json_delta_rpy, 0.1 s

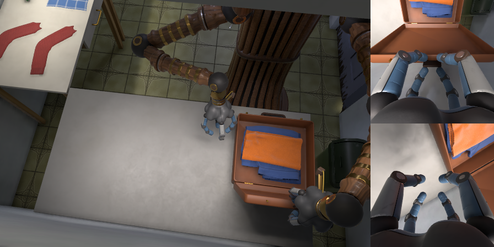R 520 -249 199, 42 14 -90, 87 22 44, 55, tips 0 -37 179, 37 0 179, 0 37 179, -38 0 179. L 848 39 461, -7 1 -100, -71 71 5, 39, tips 0 29 178, 29 0 178, 0 -29 179, -30 0 178. Base. Camera 952 -327 1477, -33 -6 -94, -13 99 -2

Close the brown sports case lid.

{"left": {"position": {"x": -1.3, "y": -0.2, "z": -0.2}}}
